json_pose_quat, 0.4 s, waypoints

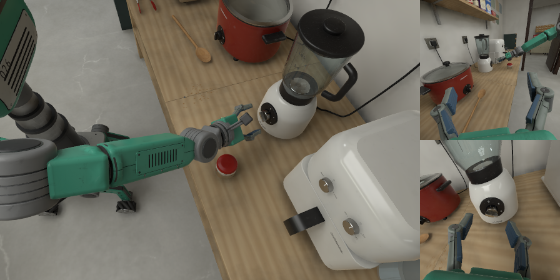R 766 -183 118, 74 55 -38, 33 -80 -50, 64. L 410 321 279, 68 -73 -7, -72 -68 14, 116. Base. Camera 583 -573 740, 8 46 -88, 100 -5 7
{"right": {"position": [0.766, -0.183, 0.118], "rotation": [0.317, -0.831, -0.027, -0.456], "gripper": 0.064}, "left": {"position": [0.410, 0.321, 0.279], "rotation": [0.314, 0.689, -0.246, 0.605], "gripper": 0.116}, "base": [0.000, 0.000, 0.000]}

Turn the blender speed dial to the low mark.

{"right": {"position": [0.814, -0.151, 0.090], "rotation": [0.318, -0.830, -0.038, -0.456]}, "left": {"position": [0.410, 0.322, 0.279]}}
